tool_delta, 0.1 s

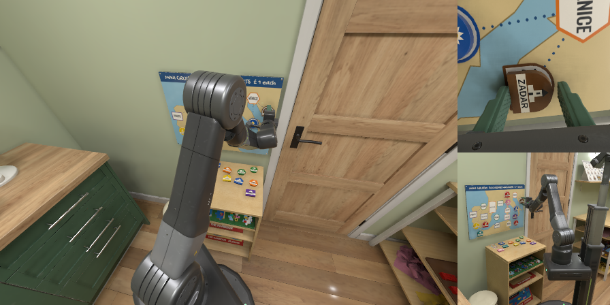R 200 345 731, 19 -5 98, -1 -100 -5, 53. Base. Head -40 40. Camera 742, 0 64 77, 100 0 0

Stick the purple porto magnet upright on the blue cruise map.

R500501504506500500500 B500500500
